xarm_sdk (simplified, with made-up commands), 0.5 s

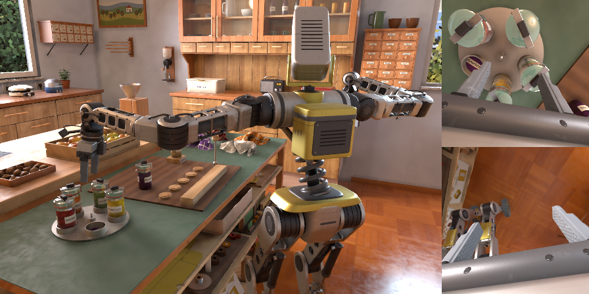R 295 -360 228, 0 0 -100, 0 -100 0, 110. L 118 740 159, 4 15 -99, 96 -29 -1, 74. Base. Camera -998 619 555, 92 -27 -28, -28 -96 1
right.set_servo_cartesian([295.1, -359.9, 227.7, 180.0, 0.0, 0.0])
right.set_gripper_position(850)
left.set_servo_cartesian([117.7, 739.7, 159.5, -179.4, -9.0, 72.8])
left.set_gripper_position(575)
base.move(0.0, 0.0, 0.0)

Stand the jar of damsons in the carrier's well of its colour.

right.set_servo_cartesian([295.1, -359.8, 227.6, 180.0, 0.0, 0.0])
left.set_servo_cartesian([212.0, 651.0, 161.1, -179.8, -4.4, 83.1])
base.move(0.0, -0.1, 0.0)
